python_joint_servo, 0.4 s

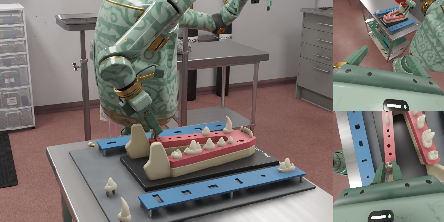R joints -28 136 -97 119 39 91 152, 107 -539 100, 45 23 -86, 43 -90 -2, 21. L joints 77 38 -27 102 -99 118 -77, 433 134 342, -18 -82 -54, -96 26 -8, 110. Torso joints 288. Base. Camera 184 -1660 531, -4 95 -32, 100 4 1
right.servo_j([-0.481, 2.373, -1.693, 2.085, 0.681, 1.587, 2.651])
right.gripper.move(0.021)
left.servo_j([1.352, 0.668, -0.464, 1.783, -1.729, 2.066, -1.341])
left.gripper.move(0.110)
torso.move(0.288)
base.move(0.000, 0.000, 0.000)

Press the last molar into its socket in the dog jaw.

right.servo_j([-0.485, 2.379, -1.682, 2.102, 0.698, 1.575, 2.644])
right.gripper.move(0.000)
left.servo_j([1.353, 0.667, -0.465, 1.781, -1.730, 2.066, -1.342])
